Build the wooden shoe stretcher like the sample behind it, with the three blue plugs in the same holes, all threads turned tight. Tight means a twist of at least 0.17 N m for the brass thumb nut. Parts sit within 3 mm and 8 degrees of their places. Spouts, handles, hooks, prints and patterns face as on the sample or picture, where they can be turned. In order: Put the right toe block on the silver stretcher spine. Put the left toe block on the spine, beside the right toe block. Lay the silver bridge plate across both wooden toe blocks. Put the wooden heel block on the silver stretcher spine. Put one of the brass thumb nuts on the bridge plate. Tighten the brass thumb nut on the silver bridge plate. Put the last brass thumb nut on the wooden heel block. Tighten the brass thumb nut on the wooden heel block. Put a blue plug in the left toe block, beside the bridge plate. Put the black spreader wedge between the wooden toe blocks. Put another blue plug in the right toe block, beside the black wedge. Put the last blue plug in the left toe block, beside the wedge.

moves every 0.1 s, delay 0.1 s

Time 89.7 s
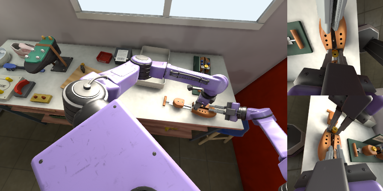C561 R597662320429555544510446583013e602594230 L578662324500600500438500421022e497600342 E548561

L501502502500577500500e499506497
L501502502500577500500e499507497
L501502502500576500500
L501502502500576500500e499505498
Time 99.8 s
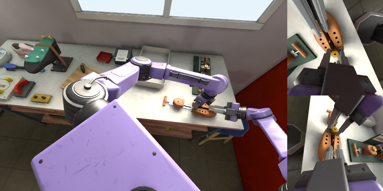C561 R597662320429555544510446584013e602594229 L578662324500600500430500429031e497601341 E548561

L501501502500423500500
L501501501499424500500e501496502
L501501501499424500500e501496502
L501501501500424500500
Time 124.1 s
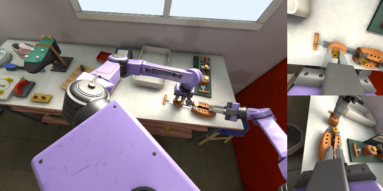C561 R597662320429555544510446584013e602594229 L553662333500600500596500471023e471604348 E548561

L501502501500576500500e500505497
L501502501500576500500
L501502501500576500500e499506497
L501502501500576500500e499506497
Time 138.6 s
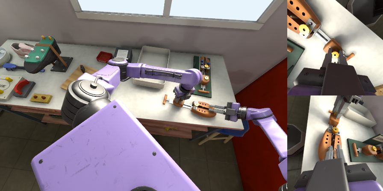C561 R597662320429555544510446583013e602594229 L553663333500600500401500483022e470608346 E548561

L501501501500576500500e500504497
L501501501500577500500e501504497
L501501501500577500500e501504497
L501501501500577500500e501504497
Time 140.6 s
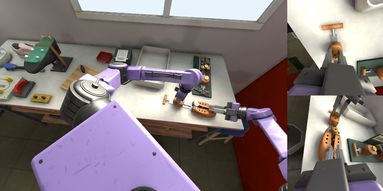C561 R597662320429555544510446584013e602594229 L553663333500600500557500582022e470612343 E548561

L501500500500453500508e500498502
L500500501500434500500e500497502
L500501501500427500500
L501501501500425500500e500496502
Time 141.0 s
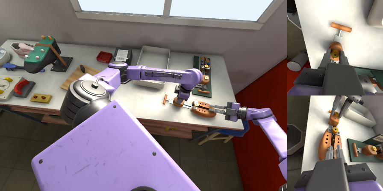C561 R597662320429555544510446583013e603594229 L553662333500600500514500599030e470611344 E548561

L501501501500424500500e501497502
L501501501500424501500
L501501501500424501500e500497502
L501501501500423500500e500497502
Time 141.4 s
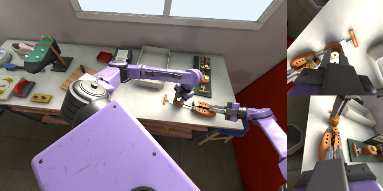C561 R597662320429555544510446583013e602594229 L553662333500600500436500577030e470610345 E548561

L501501501500423500500e499498501
L501501501500423500500
L501501501500424500500e500497502
L501501501500424500500
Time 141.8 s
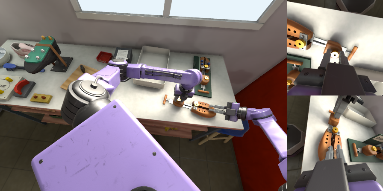C561 R597662320429555544510446583013e602594229 L553663333500600500400500504030e470609345 E548561

L501501501499424500500e500499501
L501501501499423500500
L501501501499423500500e500498501
L501501501500423501500
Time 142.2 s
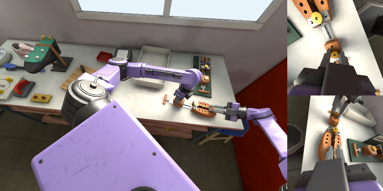C561 R597662320429555544510446583013e602594229 L553663333500600500430500429030e470608346 E548561

L501501501500424501500e501498501
L501500501500424501500
L501501501500424500500e500498501
L501501502500424500500
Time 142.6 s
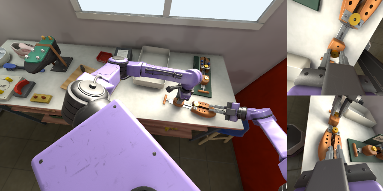C561 R597662320429555544510446583013e602594229 L553663333500600500505500400030e471607347 E548561

L501501501500423500500e500498501
L501500502500423500500
L501501501500423500500e500498502
L501501501500424500500e500497502
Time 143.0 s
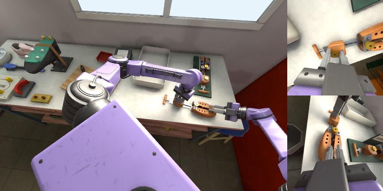C561 R597662320429555544510446583013e602594229 L553663333500600500578500437030e471605348 E548561

L501501501499428500500
L501500501499447500500e500498501
L501500501500469500500
hold
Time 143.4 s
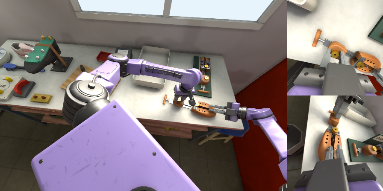C561 R597662320429555544510446583013e602594229 L553662333500600500600500504030e471604348 E548561

L501501501500496500500
hold
hold
L501501501500523500470
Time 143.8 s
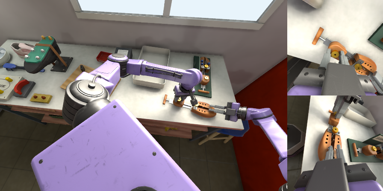C561 R597662320429555544510446583013e602594229 L553662333500600500599500511030e471604348 E548561

L501501501500547500500e500503498
L501501501500566500500
L501501501500573500500e500506497
L501501501500575500500
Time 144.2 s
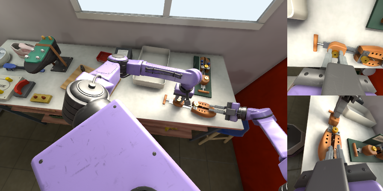C561 R597662320429555544510446584013e602594229 L553663333500600500593500464023e471605348 E548561

L501501501500576500500e500506497
L501501501500577500500
L501501501500577500500e500505497
L501501501500576500500e500505497
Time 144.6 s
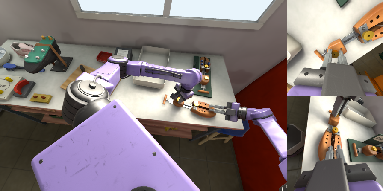C561 R597662320429555544510446584013e603594229 L553662333500600500536500407023e470606347 E548561

L501501501500576500500e500506496
L501501501500576500500
L501501501500577500500e500505497
L501501501500577500500
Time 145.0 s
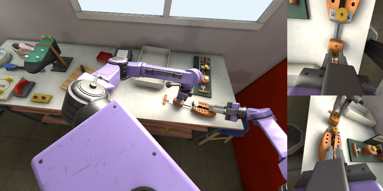C561 R597662320429555544510446584013e602594229 L553663333500600500456500410023e470607346 E548561

L501501501500577500500e500506497
L501501500500576500500
L501501500500576500500e500505497
L501501500500576500500e500505497
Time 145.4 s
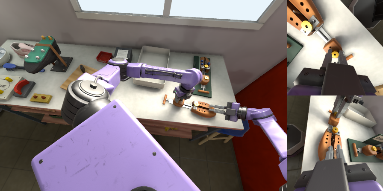C561 R597662320429555544510446584013e602594229 L553662333500600500404500473023e470608346 E548561

L501501500500577500500
L501501501500577500500e499505497
L501501501499577500500
L501501501499576500500e499505496
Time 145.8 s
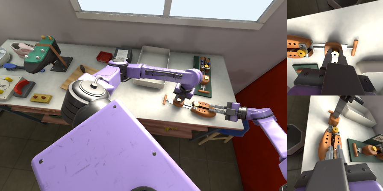C561 R597662320429555544510446584013e603594229 L553662333500600500415500553023e471609345 E548561

L501501501499576500500e499505497
L501501501499576500500
L501501501499577500500e499505497
L501501501499577500500
